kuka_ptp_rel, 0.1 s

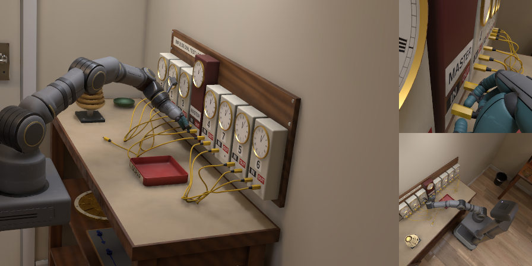R joints -32 60 9 49 119 -81 -20, 622 214 101, 63 -3 -78, -5 -100 0, 9, tips 13 24 89, 15 54 91, 6 37 54. Torso joints 533. Base. Camera -154 -1543 760, 40 86 -33, 92 -39 9

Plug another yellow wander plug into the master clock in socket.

PTP_REL {A1 -0.02, A2 -0.19, A3 0.02, A4 0.16, A5 0.02, A6 -0.06, A7 0.01}
GRIP(11.3)
